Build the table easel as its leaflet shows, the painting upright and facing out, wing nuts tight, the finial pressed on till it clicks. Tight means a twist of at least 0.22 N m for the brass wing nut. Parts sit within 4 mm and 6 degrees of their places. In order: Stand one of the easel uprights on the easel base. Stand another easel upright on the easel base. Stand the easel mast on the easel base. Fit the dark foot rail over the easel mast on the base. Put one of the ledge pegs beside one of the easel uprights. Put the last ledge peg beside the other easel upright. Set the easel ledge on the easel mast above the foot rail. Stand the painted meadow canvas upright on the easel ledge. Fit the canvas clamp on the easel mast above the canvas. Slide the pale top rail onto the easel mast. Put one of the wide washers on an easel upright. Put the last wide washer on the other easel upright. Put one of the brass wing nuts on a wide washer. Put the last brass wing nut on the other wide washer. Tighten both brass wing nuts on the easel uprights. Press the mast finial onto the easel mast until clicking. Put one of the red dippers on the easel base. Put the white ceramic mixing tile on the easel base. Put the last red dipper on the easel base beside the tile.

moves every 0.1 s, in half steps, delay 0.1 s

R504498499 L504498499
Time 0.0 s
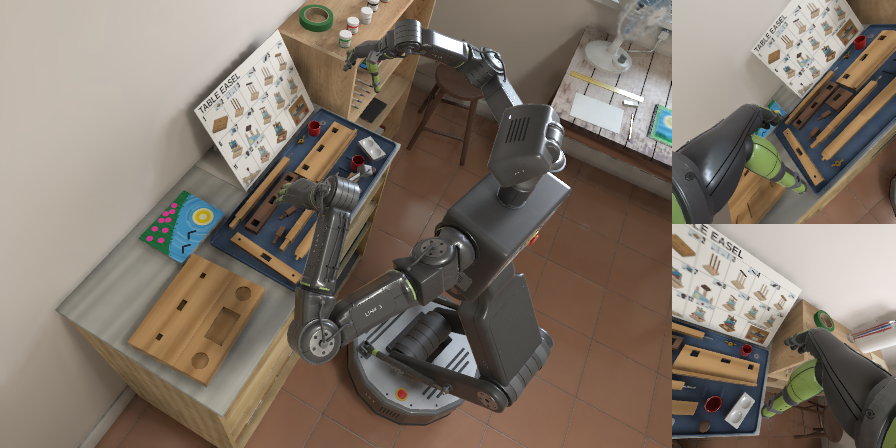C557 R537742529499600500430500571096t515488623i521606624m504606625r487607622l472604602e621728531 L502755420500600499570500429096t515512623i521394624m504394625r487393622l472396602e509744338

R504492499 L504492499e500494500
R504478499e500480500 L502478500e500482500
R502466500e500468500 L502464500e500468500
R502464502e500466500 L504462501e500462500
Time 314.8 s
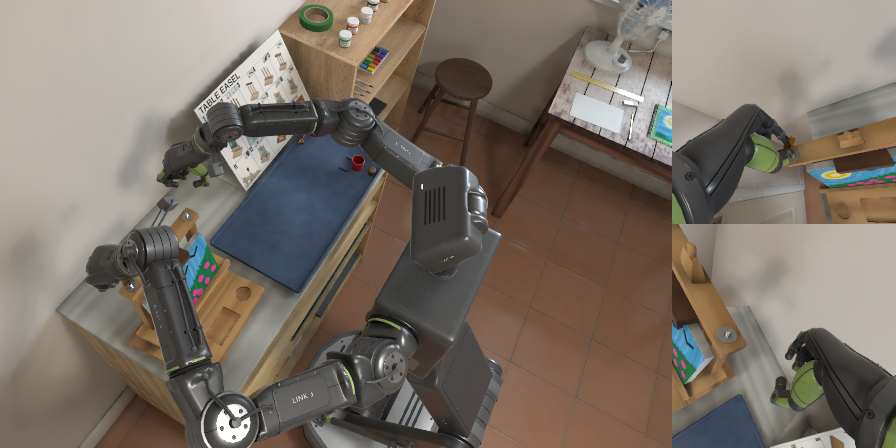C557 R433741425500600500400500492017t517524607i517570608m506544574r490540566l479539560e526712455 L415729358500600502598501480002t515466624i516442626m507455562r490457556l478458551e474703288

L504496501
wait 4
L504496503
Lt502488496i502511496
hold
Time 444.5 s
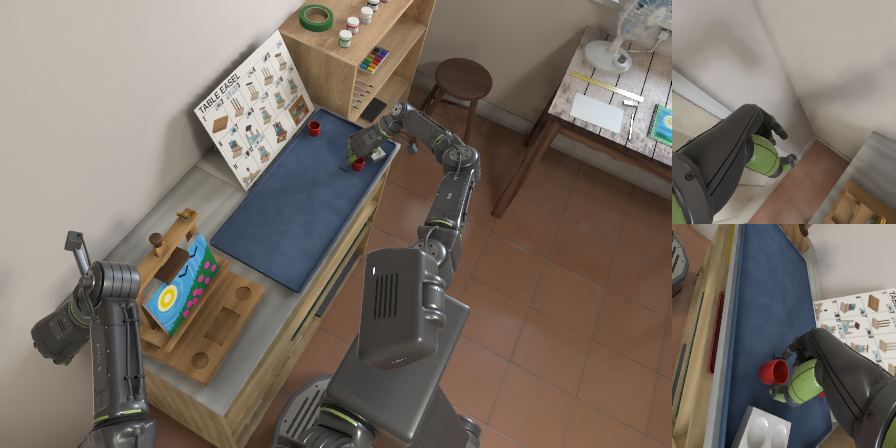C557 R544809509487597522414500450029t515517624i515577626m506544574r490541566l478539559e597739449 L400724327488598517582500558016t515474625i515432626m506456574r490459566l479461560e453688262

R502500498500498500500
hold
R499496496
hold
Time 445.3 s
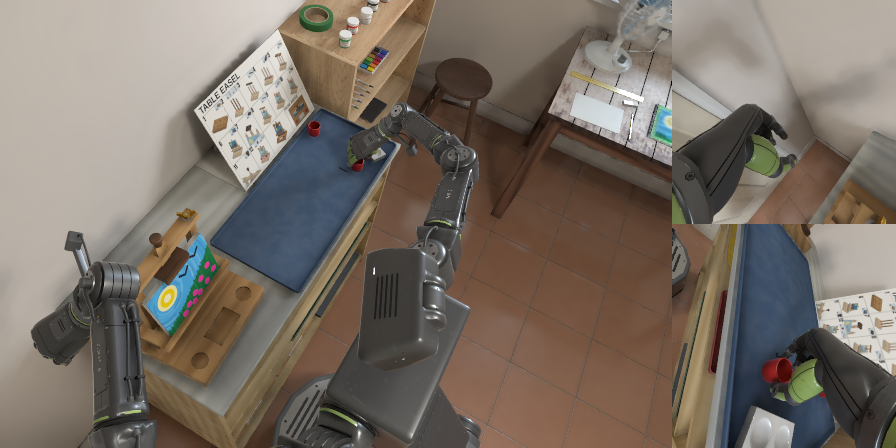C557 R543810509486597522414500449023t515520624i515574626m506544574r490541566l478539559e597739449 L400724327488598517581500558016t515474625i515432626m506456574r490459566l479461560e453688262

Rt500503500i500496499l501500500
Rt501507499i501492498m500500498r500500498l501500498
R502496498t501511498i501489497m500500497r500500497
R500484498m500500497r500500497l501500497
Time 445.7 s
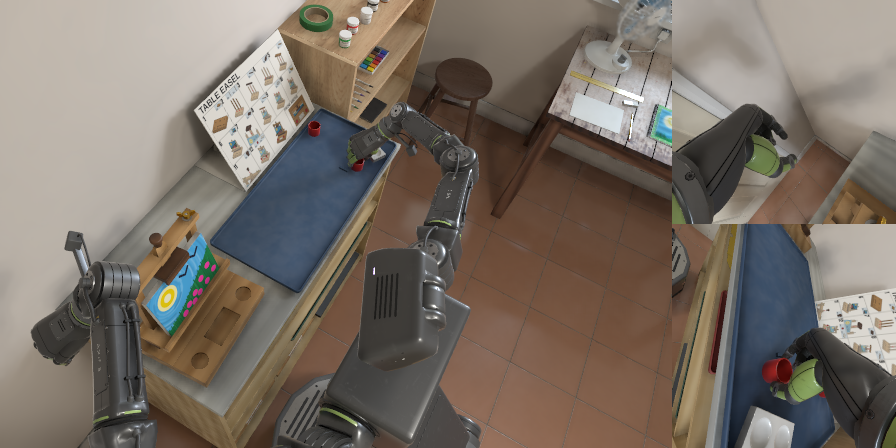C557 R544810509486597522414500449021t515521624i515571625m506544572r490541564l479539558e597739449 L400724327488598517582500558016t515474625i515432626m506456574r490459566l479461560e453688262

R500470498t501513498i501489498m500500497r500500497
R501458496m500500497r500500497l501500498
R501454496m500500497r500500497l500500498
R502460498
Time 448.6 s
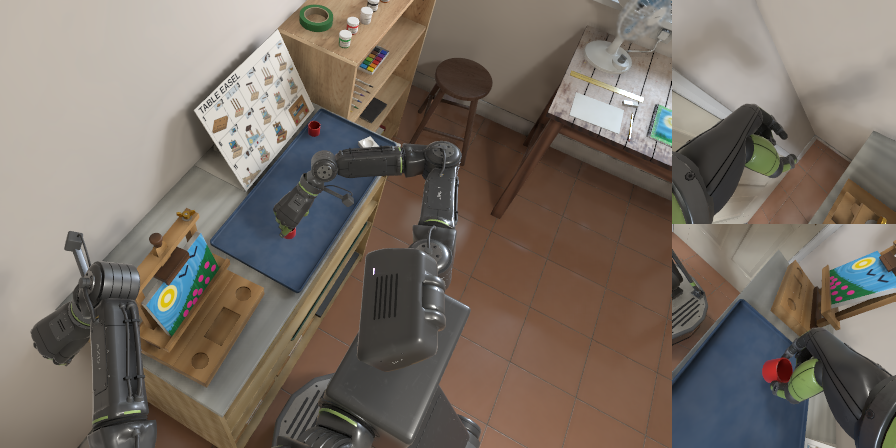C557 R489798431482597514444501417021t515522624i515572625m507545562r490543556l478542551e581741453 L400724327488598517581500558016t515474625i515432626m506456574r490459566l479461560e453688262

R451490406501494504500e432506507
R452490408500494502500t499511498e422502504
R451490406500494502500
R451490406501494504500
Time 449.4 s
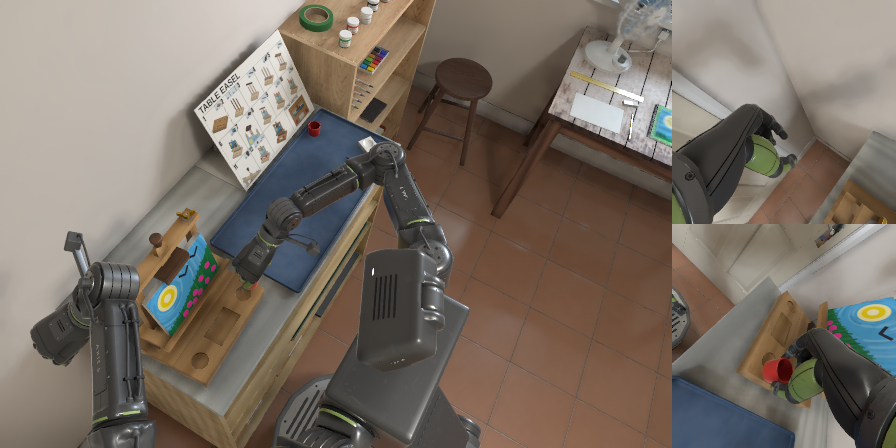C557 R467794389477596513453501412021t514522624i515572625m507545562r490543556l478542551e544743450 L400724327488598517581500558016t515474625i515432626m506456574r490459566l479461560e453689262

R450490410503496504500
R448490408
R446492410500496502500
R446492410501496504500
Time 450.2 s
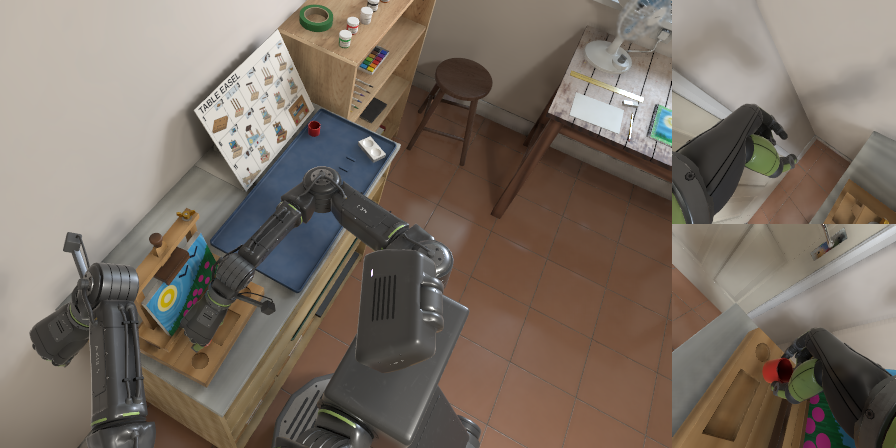C557 R442792350474595514456502410021t514522624i515572625m507545562r490543556l478542551e507744425 L400724326488598517581500558016t515474625i515432626m506456574r490459566l479461560e453688262

R487526479
R497526496
R502520500
hold
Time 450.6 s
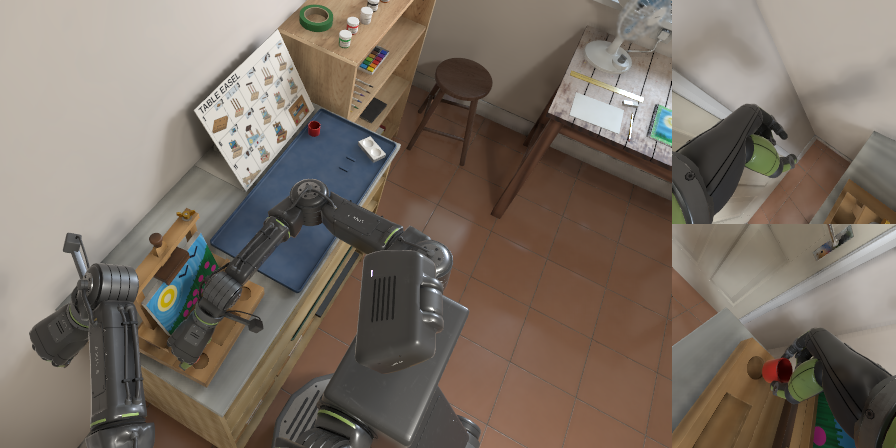C557 R439797345473595514457502410021t515522625i515572625m507545562r490543556l478542551e506747421 L400724326488598517581500558016t515474625i515432626m506456574r490459566l479461560e453688262

R502502502
hold
hold
hold
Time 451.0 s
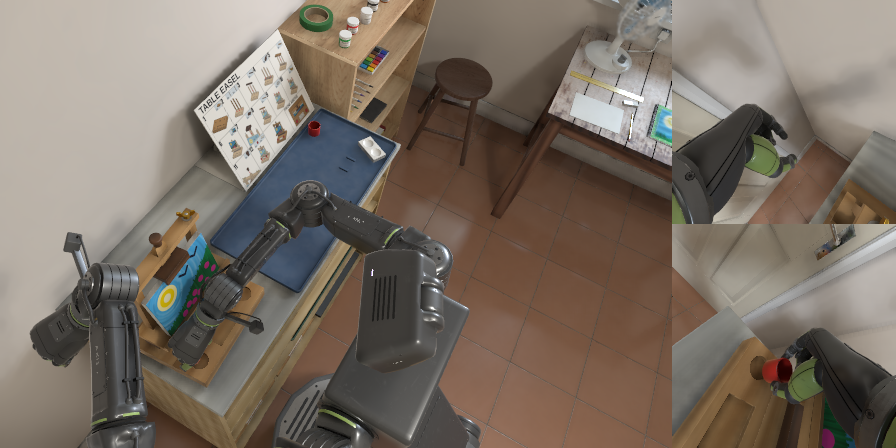C557 R439798345473595514457501410021t515522625i515572625m507545562r490543556l478542551e506748421 L400724326488598517581500558016t515474625i515432626m506456574r490459566l479461560e453688262

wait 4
R504498503
hold
R504498503
Rt500512497
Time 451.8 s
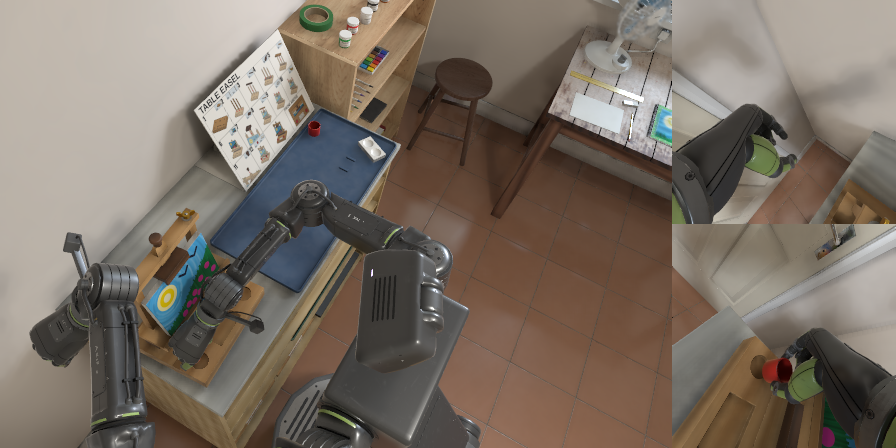C557 R439798346473595514457501410021t515522625i515572625m507545562r490543556l478542551e506748422 L400724326488598517582500558016t515474625i515432626m506456574r490459566l479461560e453688262

hold
hold
hold
hold
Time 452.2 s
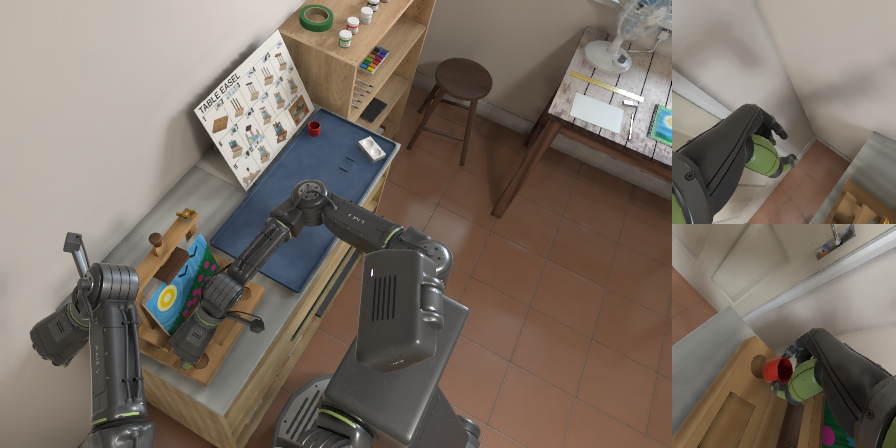C557 R439798346473595514457501410021t514522624i515572625m507545562r490543556l478542551e506748422 L400724326488598517582500558016t515474625i515432626m506456574r490459566l479461560e453688262

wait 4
R514500496
R523500493
R524500495
R516500496
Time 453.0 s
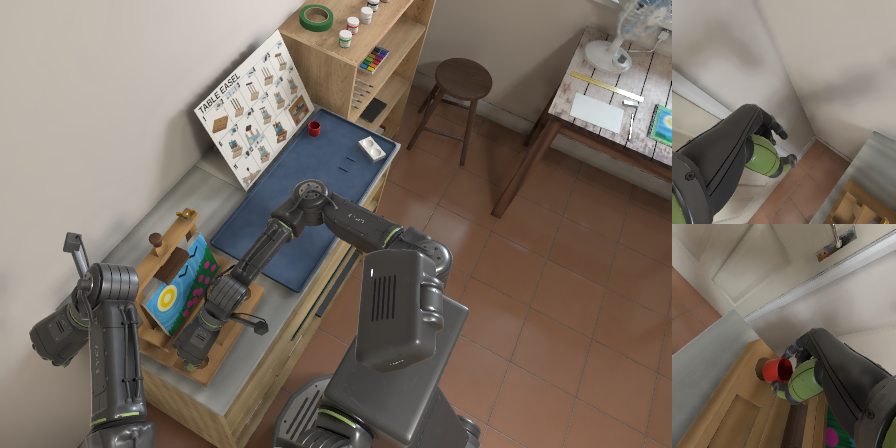C557 R443799345473595514457501410021t514522624i515572625m507545562r490543556l478542551e507748423 L400724326488598517582500558016t515474625i515432626m506456574r490459566l479461560e453688262

R510498497
hold
hold
R502498502
hold
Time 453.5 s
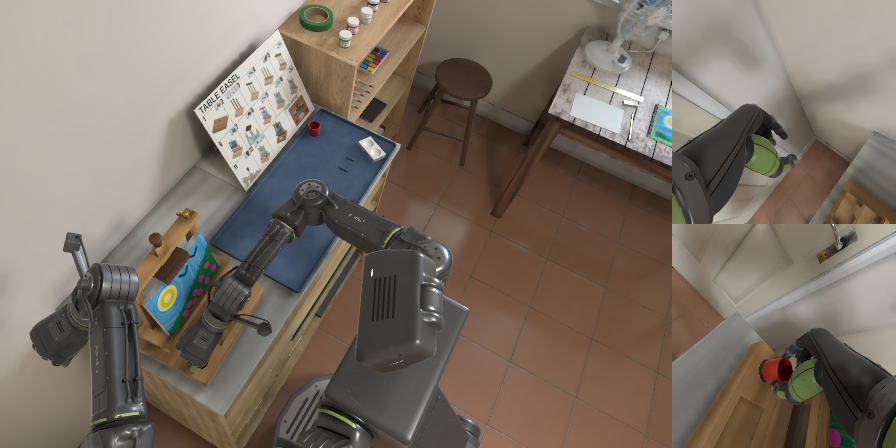C557 R443799345473595514457501410021t514522624i515572625m507545562r490543556l478542551e507748423 L400724326488598517581500558016t515474625i515432626m506456574r490459566l479461560e453688262

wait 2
R502506500
R502514500
R504516499
R504514499
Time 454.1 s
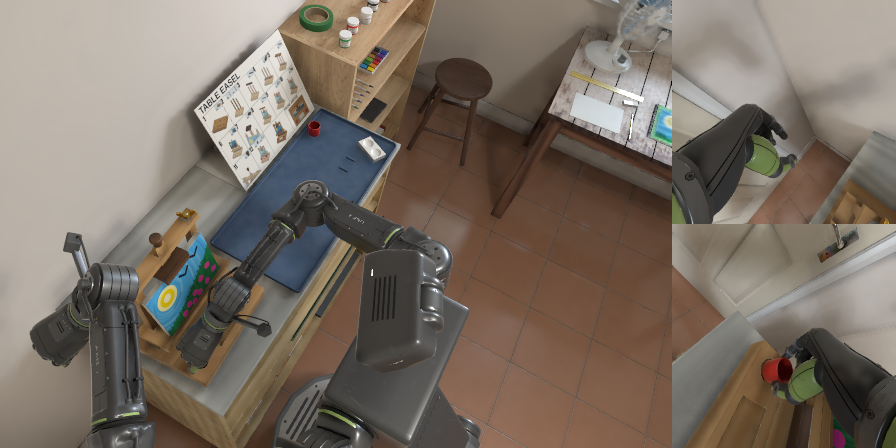C557 R443801344473595514457501410021t514522624i515572625m507545562r490543556l478542551e507750423 L400724326488598517582500558016t515474625i515432626m506456574r490459566l479461560e453688262

R502508500
hold
hold
hold
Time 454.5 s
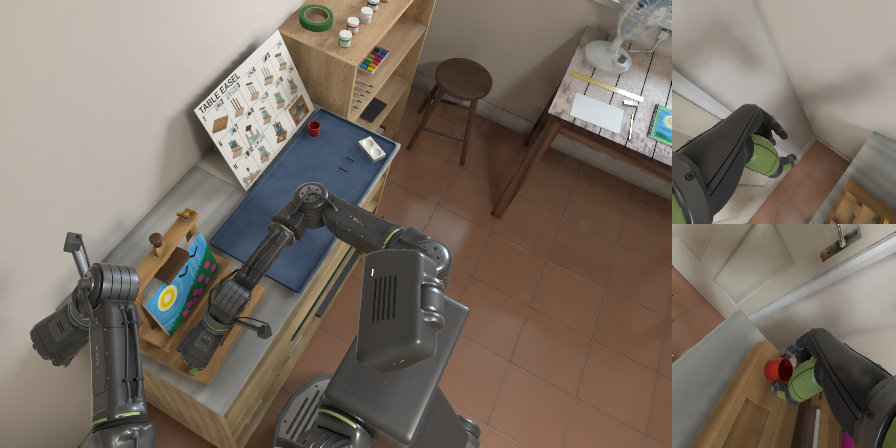C557 R443803344473595514457501410021t514522624i515572625m507545562r490543556l478542551e507751422 L400724326488598517582500558016t515474625i515432626m506456574r490459566l479461560e453688262

R502500502t501509499i501491499
R504496501t500503500i500497500
R506488501t500499500i500501500
R510478499t500497500i500503500
R512462496t500495500i500505500
R515454494t500493500i500506500m500499505r500499504l500499504
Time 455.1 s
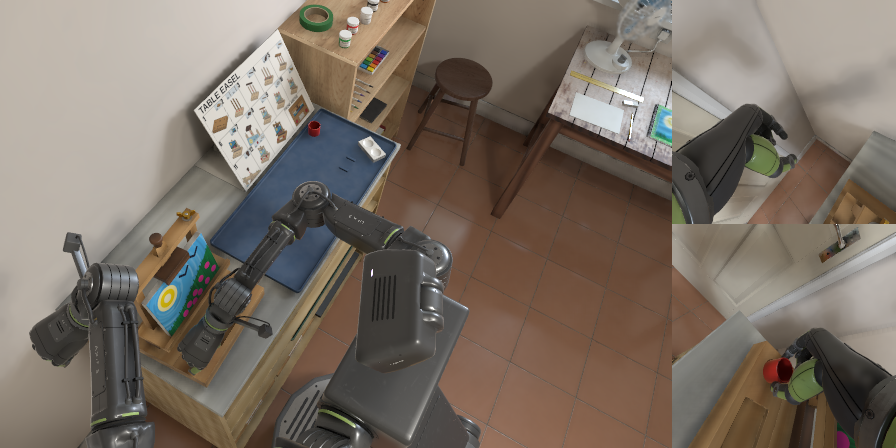C557 R444799344473595514457501410025t514520624i515575626m507545562r490543556l478542551e507748423 L400725326488598517581500558016t515474625i515432626m506456574r490459566l479461560e453688262

R513460494t501495500m500499506l500499503
R511472494t501498500m500500507r500498506l501498505e496476501
R508484497m500500506r500499503l500500503e498486500
Rm500500505l500501503
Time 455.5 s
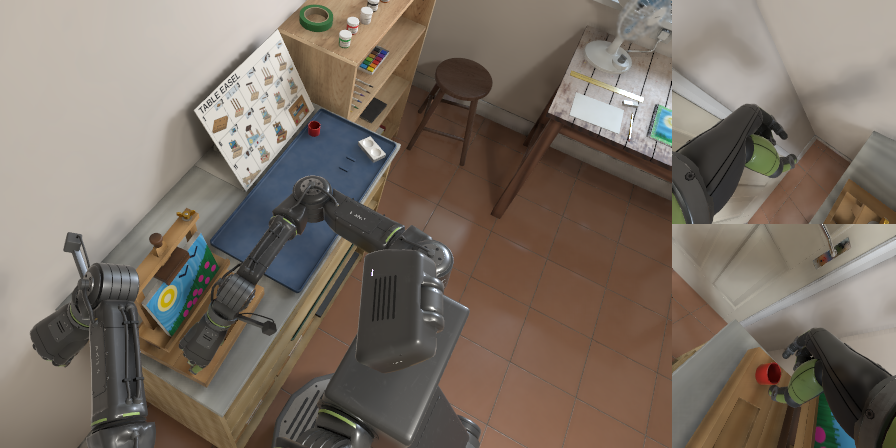C557 R447792343473595514457501410032t515514624i514580626m507544570r490541561l478540555e507744423 L400724326488598517582500558016t515474625i515432626m506456574r490459566l479461560e453688262

Rr500500502l501500502
Rm500500502l501500502
Rr500500502
R504496503500502500500t500497500i500503500r500500502l500499501
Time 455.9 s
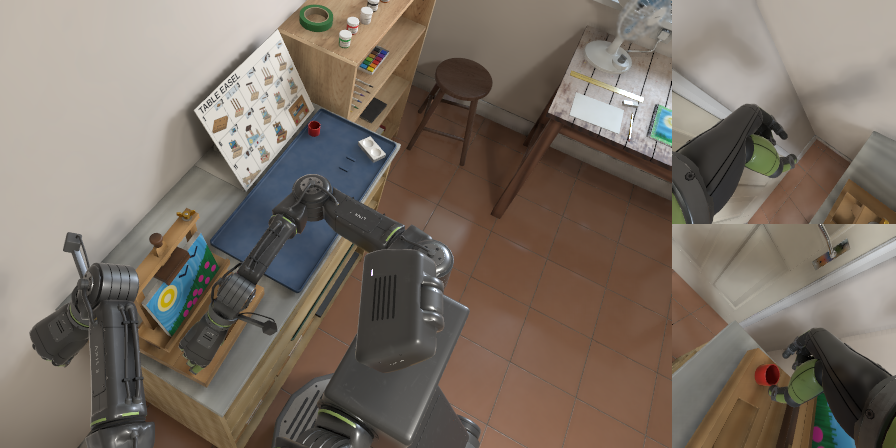C557 R447792343473595514457501410032t515514624i514580626m507544574r490541564l478540558e507744423 L400725326488598517581500558016t515474625i515432626m506456574r490459566l479461560e453688262

R509490519500510500500r500500502
R515480536498520502500
R521472552498526502500r500500501l501500501
R524470561498532502500
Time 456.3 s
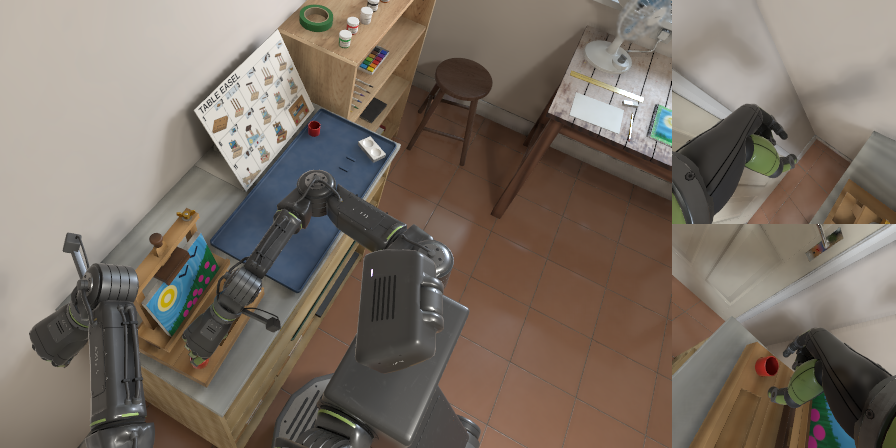C557 R449788350475595517445500416036t515512624i514583626m507544574r490540565l478539559e511743429 L400724326488598517582500558016t515474625i515432626m506456574r490459566l479461560e453688262

R525470567498536502500
R527470569498536500500
R528472573498536500500
R526474573498536502500e547480538
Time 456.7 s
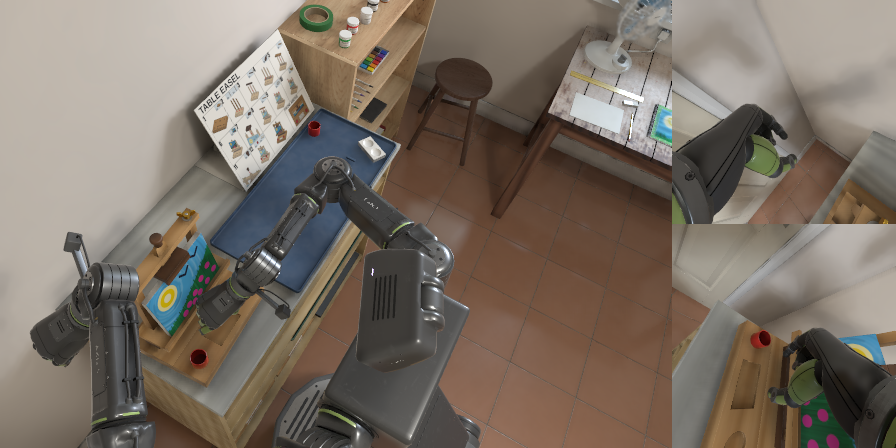C557 R454782366479595521424498435036t515512624i514583626m507544574r490540566l479539560e520741438 L400724326488598517582500558016t515474625i515432626m506456574r490459566l479461560e453688262

R526476573498534502500e547482532
R528478573498536500500
R528480573496536501500
R526482575496536501500
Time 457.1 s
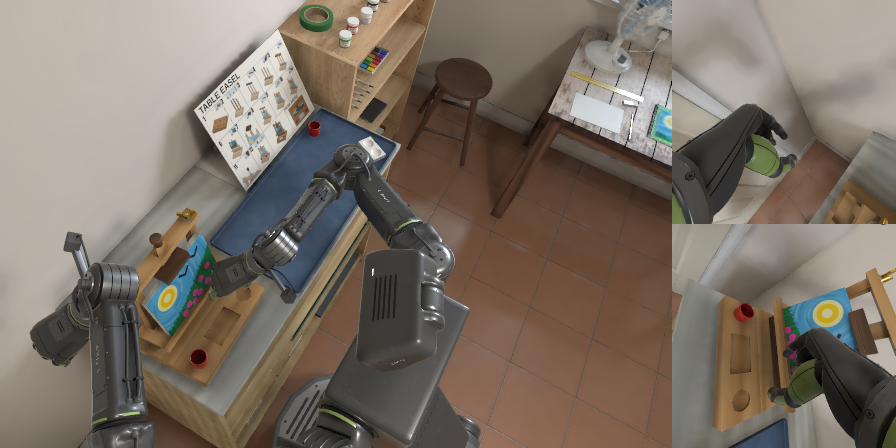C557 R460778382484596524410495458036t515512624i514583626m507544574r490540566l479539560e531738445 L400724326488598517582500558016t515474625i515432626m506456574r490459566l479461560e453688262

R526484577498536500500
R526486575498536502500
R526486575498536502500
R528488577498536500500e553488519
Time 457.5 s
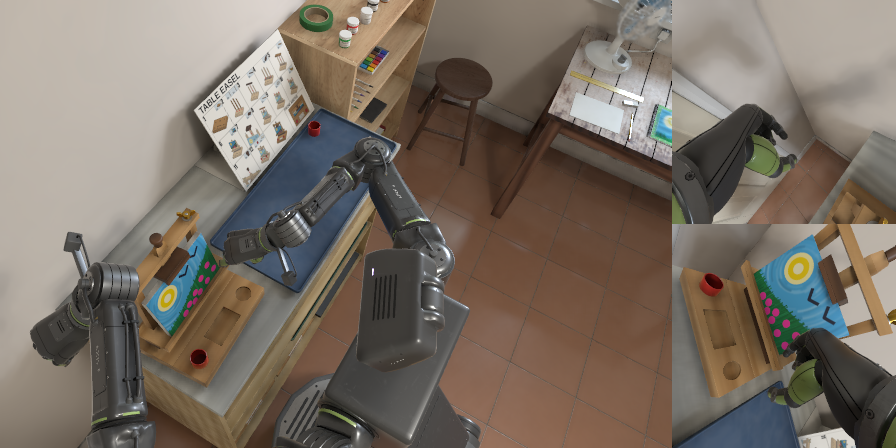C557 R466775399489596526401493484036t515512624i514583626m507544574r490540566l479539560e543737450 L400724327488598517582500558016t515474625i515432626m506456574r490459566l479461560e453688262

R528490577496536501500
R530492577496536501500
R528494577498536500500
R528498575498536500500
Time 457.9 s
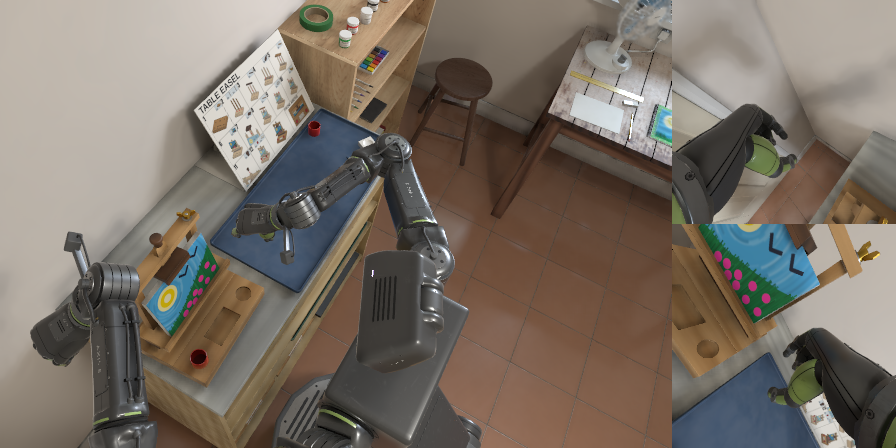C557 R472773417496597525401493512036t515512624i514583626m507544574r490540566l479539560e555736453 L400724327488598517582500558016t515474625i515432626m506456574r490459566l479461560e453689262

R530498575498536500500
R530498575498536500500
R530500575498536500500e543494504
R532502572498536502500
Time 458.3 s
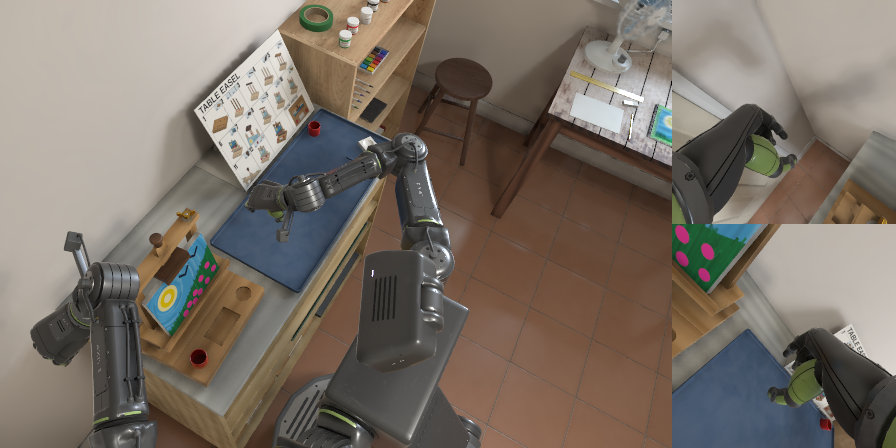C557 R478773434502597523408493539036t515512624i514583626m507544574r490540566l479539560e565736454 L400724327488598517582500558016t515474625i515432626m506456574r490459566l479461560e453689262

R534504572498536502500
R533506570498536500500
R533504570498536500500
R535506570498536500500
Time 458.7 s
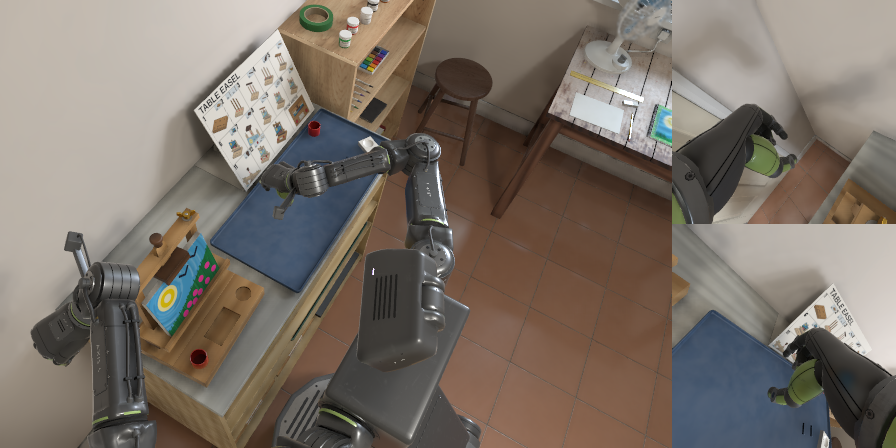C557 R486775450507598519423493563036t515512624i514583626m507544574r490540566l479539560e573737454 L400724327488598517581500558016t515474625i515432626m506456574r490459566l479461560e453689262

R537510568500534500500
R537510568500536500500
R539510567500536502500
R539510563500536502500e516498498
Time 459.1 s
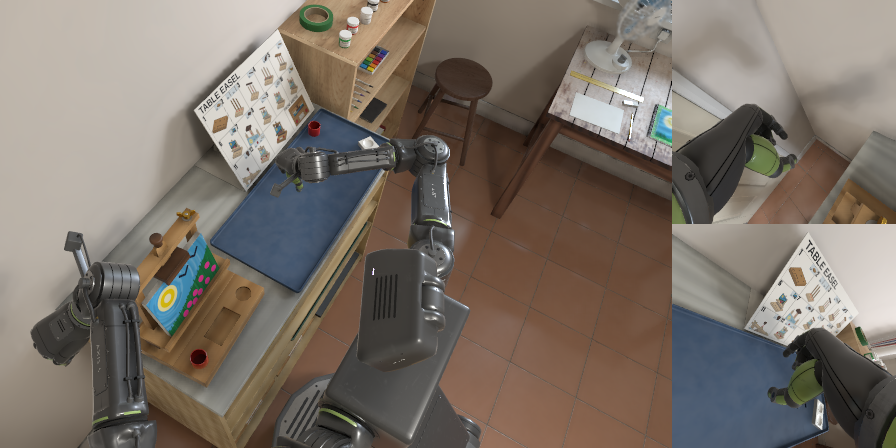C557 R494778466511598516443493582036t515512624i514583626m507544574r490540566l479539560e578737454 L400724327488598517582500558016t515474625i515432626m506456574r490459566l479461560e453689262

R541512563498536500500e514496498
R542512561498536500500e514498498
R544514559500536502500
R544516559502536502500
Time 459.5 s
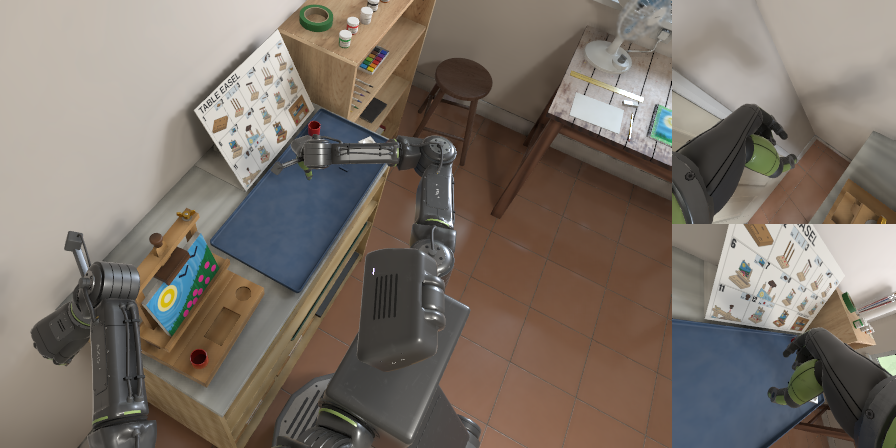C557 R503781480514598511468494595036t515512624i514583626m507544574r490540566l479539560e582737453 L400724327488598517582500558016t515474625i515432626m506456574r490459566l479461560e453688262

R544516557500536502500
R546514555500536502500
R547514550500536502500
R549516550502536502500
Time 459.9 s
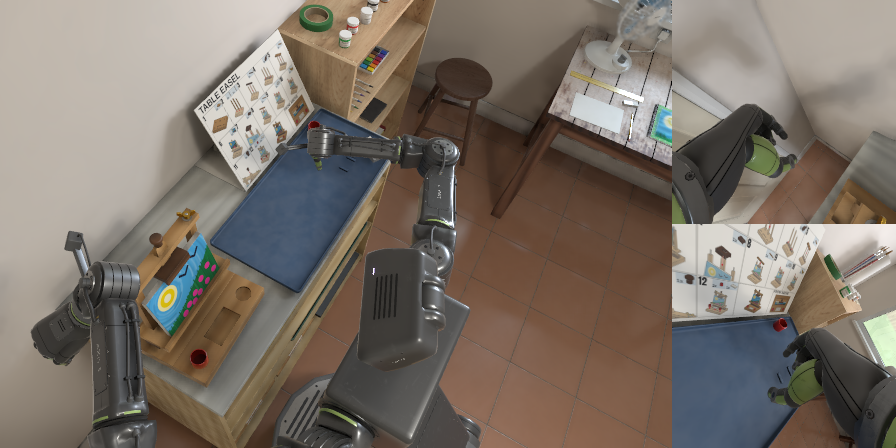C557 R513785493515599506496494600036t515512624i514583626m507544574r490540566l479539560e583738453 L400724327488598517582500558016t515474625i515432626m506456574r490459566l479461560e453688262

R549516548503536504500
R550516546501536504500
R552516546501536504500
R552516542503536504500
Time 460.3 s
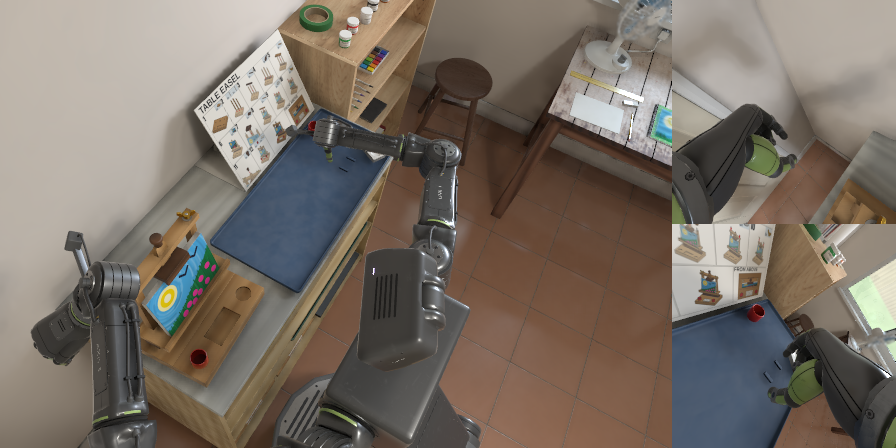C557 R524790504513599503524494597036t515512624i514583626m507544574r490540566l479539560e585739453 L400724327488598517582500558016t515474625i515432626m506456574r490459566l479461560e453688262

R554516539503536504500
R556518539503534504500
R555518535503534506500
R553514531501534506500e502494500
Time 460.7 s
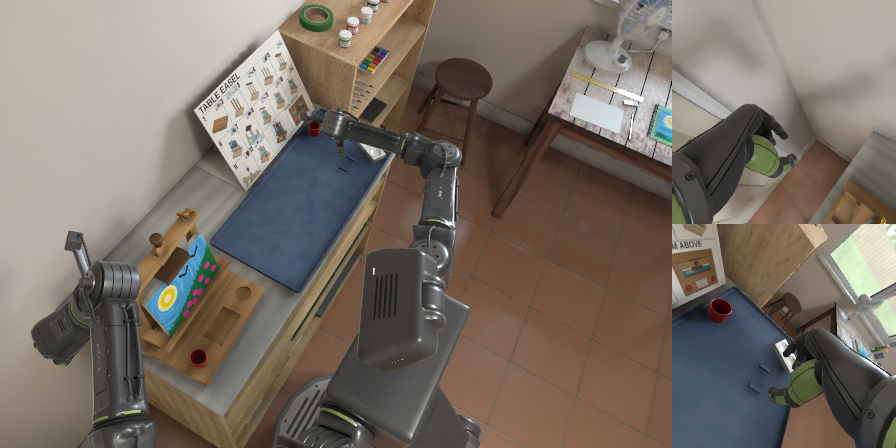C557 R536794513510599501549494587036t515512624i514583626m507544574r490540566l479539560e586740452 L400724327488598517582500558016t515474625i515432626m506456574r490459566l479461560e453688262

R533506518501520504500e494496503
R509498505
hold
R499496496
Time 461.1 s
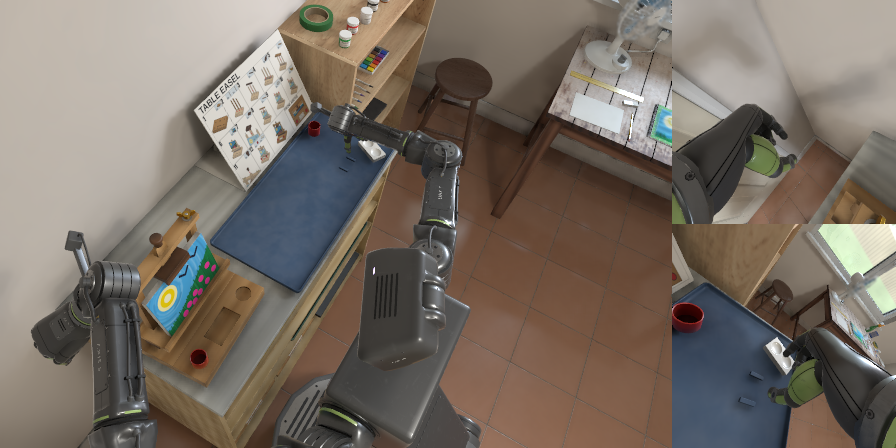C557 R540795516508600500557495582036t515512624i514583626m507544574r490540566l479539560e586739452 L400724327488598517582500558016t515474625i515432626m506456574r490459566l479461560e453688262

R504498499500504500500
R526506513500516502500
R548514524503528506500
R558516529503534508500
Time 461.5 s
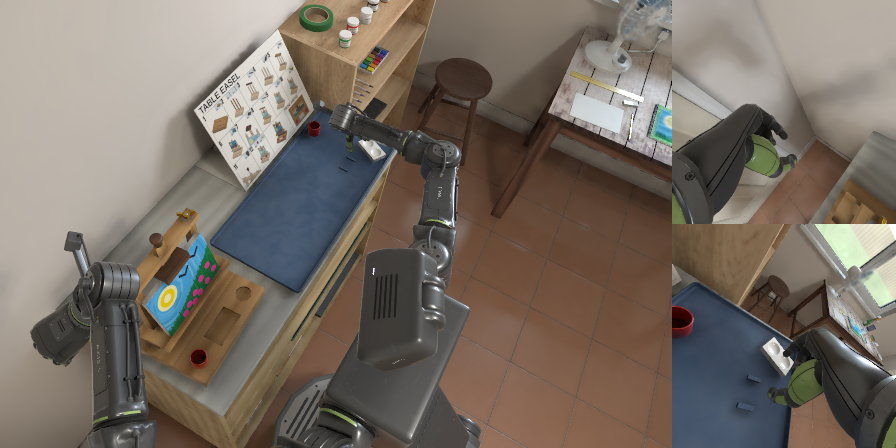C557 R545797519506600500566496575036t515512624i514583626m507544574r490540566l479539560e586740452 L400724327488598517581500558016t515474625i515432626m506456574r490459566l479461560e453688262

R558514525501534508500
R549512520501528506500
R540508515503522504500
R528504510503516504500
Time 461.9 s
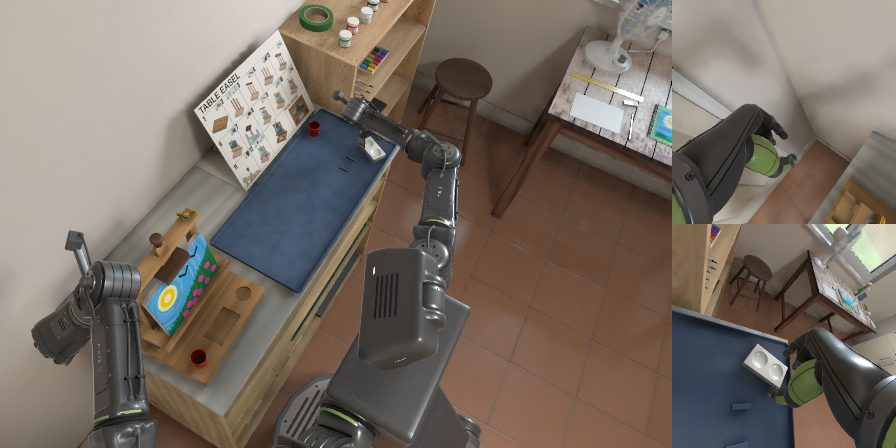C557 R556801524501600499581499559036t515512624i514583626m507544574r490540566l479539560e586741452 L400724327488598517582500558016t515474625i515432626m506456574r490459566l479461560e453688262

R519502506502512502500
R510500501
hold
hold
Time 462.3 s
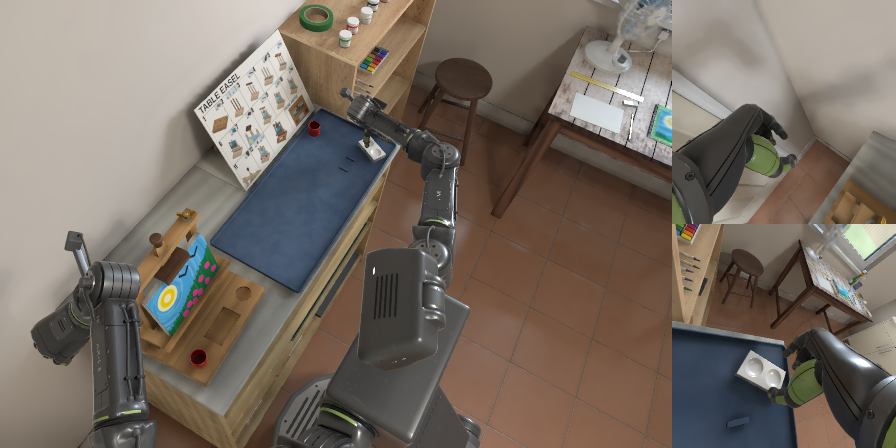C557 R558802525501600500584499554036t515512624i514583626m507544574r490540566l479539560e585741452 L400724327488598517581500558016t515474625i515432626m506456574r490459566l479461560e453688262

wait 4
R499496494
hold
R499496496
hold
hold
R498510502500500502500
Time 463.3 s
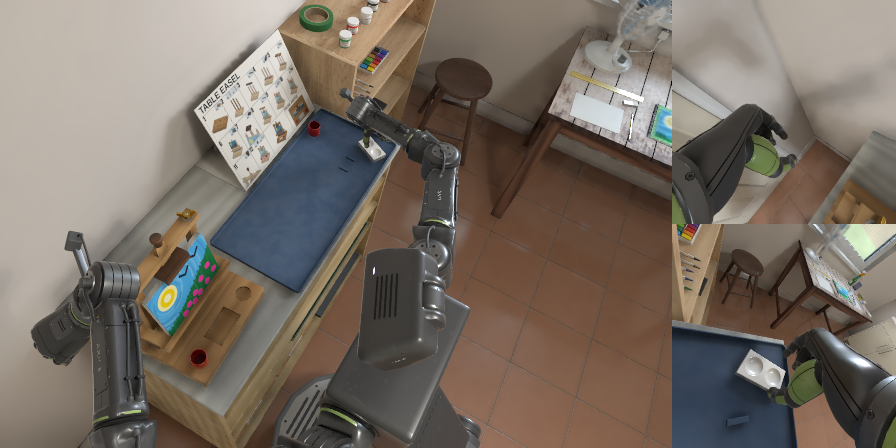C557 R558802525501600500584499554036t515512624i514583626m507544574r490540566l479539560e586741452 L400724327488598517582500558016t515474625i515432626m506456574r490459566l479461560e453688262

R497524506
R495534507
R495538507
R497530504
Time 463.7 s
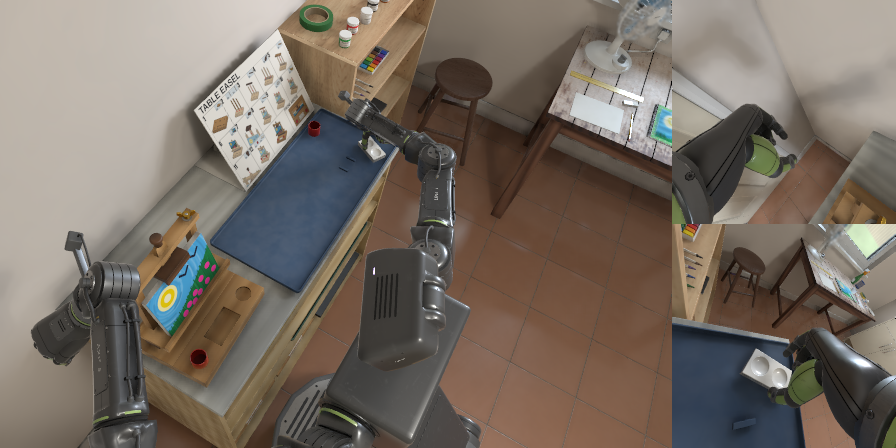C557 R557808527500600500584500554036t515512624i514583626m507544574r490540566l479539560e581744453 L400724327488598517582500558016t515474625i515432626m506456574r490459566l479461560e453688262

R500520500
R502510498
hold
hold
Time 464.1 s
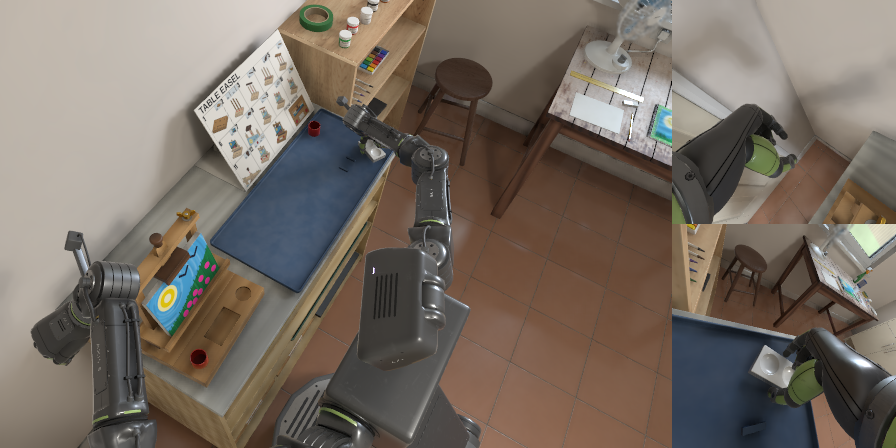C557 R557813527500600500584500554036t515512624i514583626m507544574r490540566l479539560e580745453 L400724327488598517582500558016t515474625i515432626m506456574r490459566l479461560e453688262

hold
Rt500505500i500496500
hold
Rt500505500i500495500
Rt500504500i500494500
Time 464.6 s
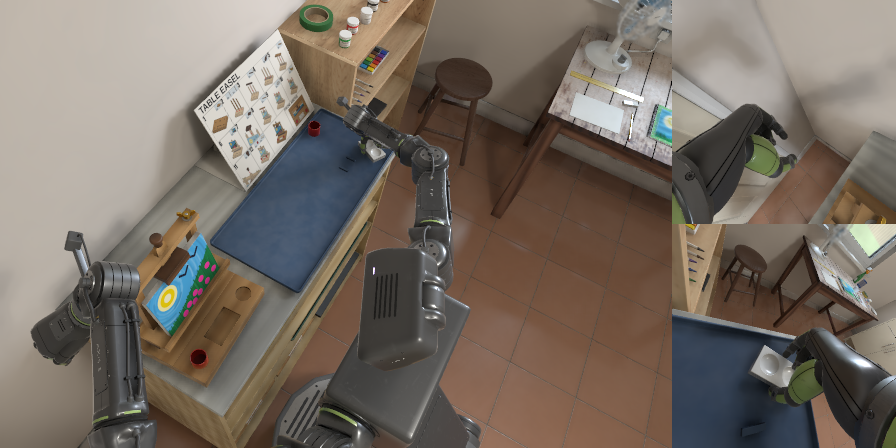C557 R557813527500600500584500554031t515515624i514579626m507544574r490540566l479539560e580745453 L400724327488598517581500558016t515474625i515432626m506456574r490459566l479461560e453688262

Rt500499500i500498500
Rt500504499i501495499m500500499r500500499l500500499
Rt501509499i502491499m500500497r500500497l500500497
Rt501512498i501489498
R499494496m500500497r500500497l501500497
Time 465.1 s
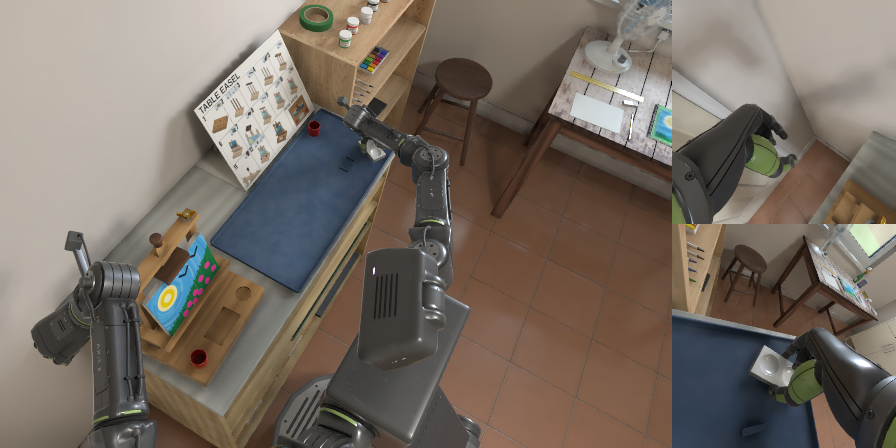C557 R557813527500600500584500554029t515516624i515577625m507544572r490540564l479539558e580745453 L400724327488598517582500558016t515474625i515432626m506456574r490459566l479461560e453688262

R499482496t501513498i501488498m500500497r500500497
R502468498m500500497l501501498
R502458498m500500497r500500497l500501498
R500452498m500500497l500500498
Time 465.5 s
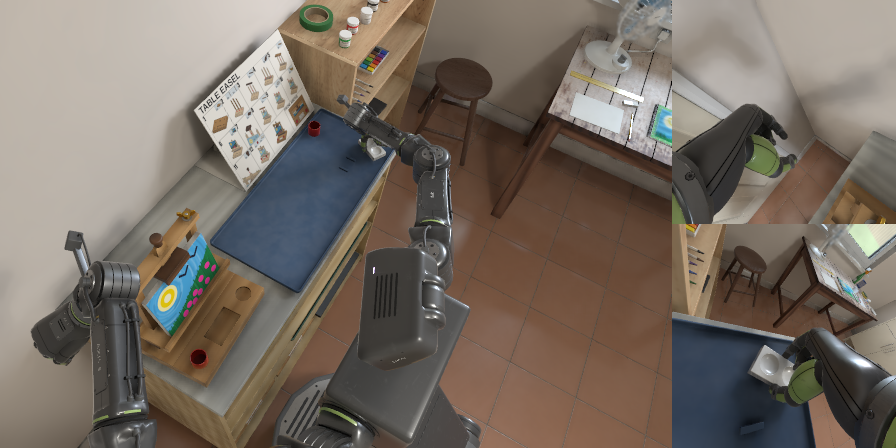C557 R557809527500600500584500554028t515517624i515577625m507544569r490540561l479540555e582744453 L400724327488598517582500558016t515474625i515432626m506456574r490459566l479461560e453688262

R501458496m500500497r500501497l500500498
R501468496
R500482498m500500497r500501498l500501498
hold
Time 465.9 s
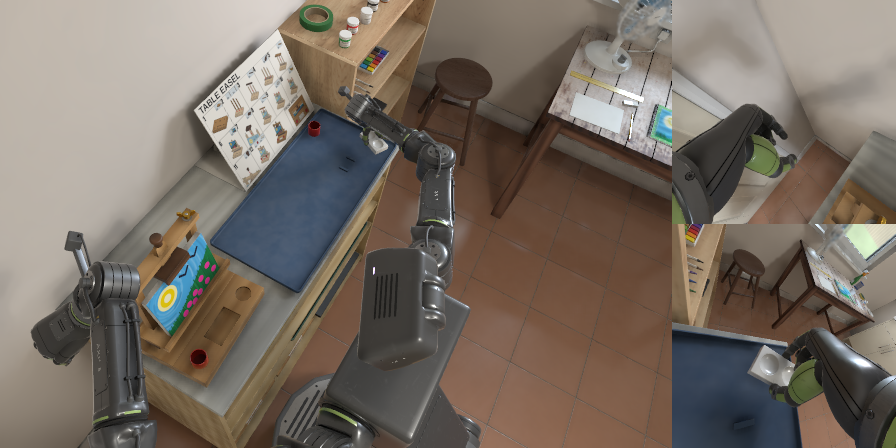C557 R557801527500600500584500554029t515517624i515577625m507544565r490541558l478540553e583742453 L400724327488598517581500558016t515474625i515432626m506456574r490459566l479461560e453688262

hold
Rm500501499r500501499l500501499
R499496492
R487496476496492501500
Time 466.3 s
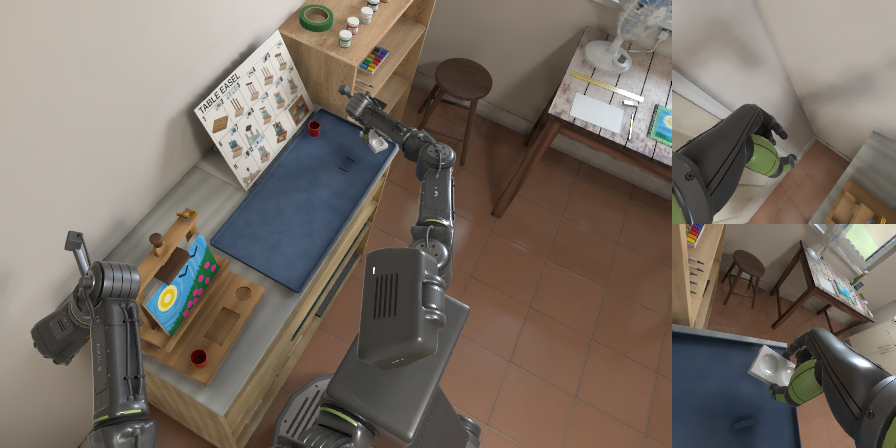C557 R556801527500600500584500554029t515517624i515577625m507544563r490542556l478542551e583742453 L400724327488598517581500558016t515474625i515432626m506456574r490459566l479461560e453688262

R472496457492482499500e516490498
R462496440492474497500e518488500
R454496427490470497500
R451496418488468498500
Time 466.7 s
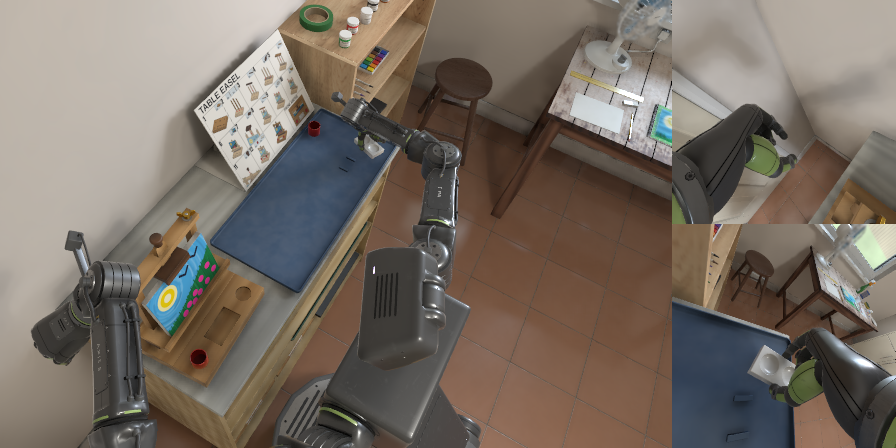C557 R550801517502600495575502566029t515517624i515577625m507545563r490542556l478542551e588740452 L400724327488598517582500558016t515474625i515432626m506456574r490459566l479461560e453689262

R448496414488466500500
R448496410488466502500
R448494408488466502500
R450494410490466503500
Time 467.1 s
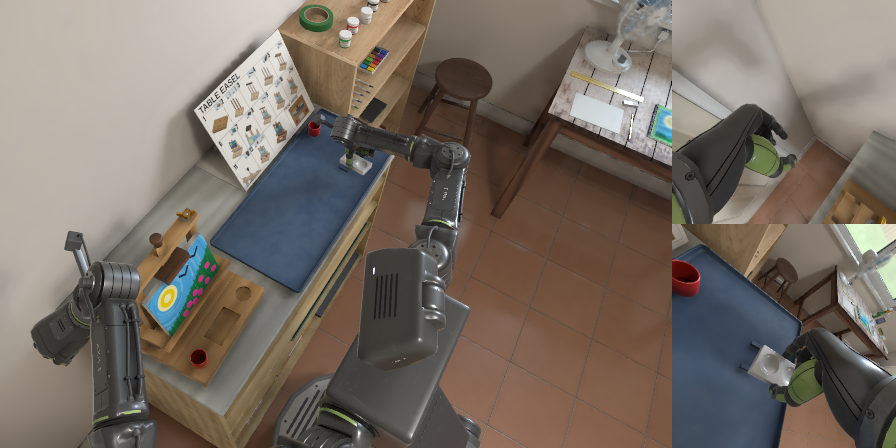C557 R538801498504599487555508583029t515517624i515577625m507545563r490542556l478542551e592739451 L400724327488598517582500558016t515474625i515432626m506456574r490459566l479461560e453688262

R448494408491466505500
R450494408491468505500
R450494408493468505500
R450494408493468505500
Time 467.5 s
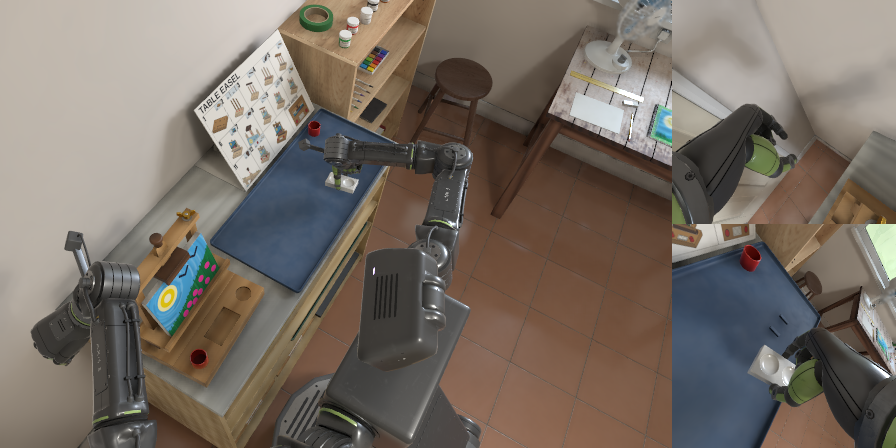C557 R527800477506598482532515593029t515517624i515577625m507545563r490542556l478542551e592739451 L400724327488598517581500558016t515474625i515432626m506456574r490459566l479461560e453688262

R450492408493468507500e481498507
R450492408495468507500
R447492406497466506500
R450492408497468508500
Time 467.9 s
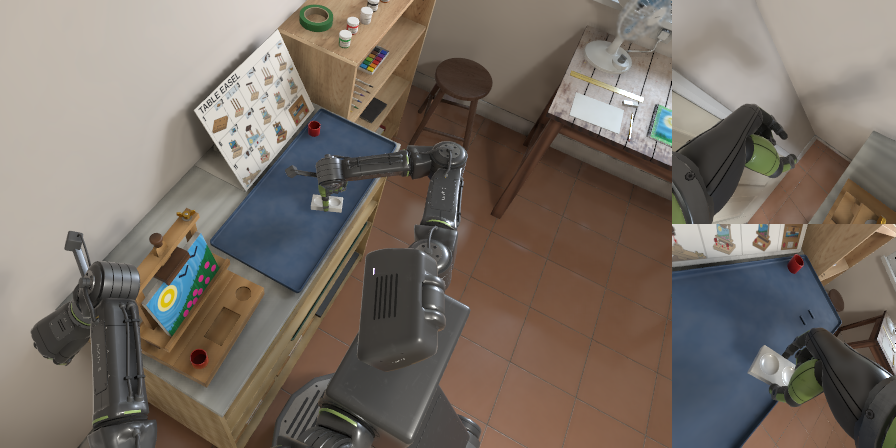C557 R516800457506598480507519598029t515517624i515577625m507545563r490542556l478542551e586740452 L400724327488598517581500558016t515474625i515432626m506456574r490459566l479461560e453688262

R450492408497468508500
R448492408499468508500
R448492410499468508500
R446492408499468508500e430514503
